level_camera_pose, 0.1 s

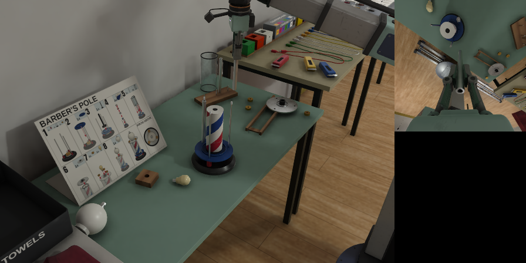R 129 485 1163, 0 100 2, -6 -1 100, 13. Base. Camera 893, 0 56 83, 100 0 0
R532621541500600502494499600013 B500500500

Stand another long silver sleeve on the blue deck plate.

R530622532500600501494499600007
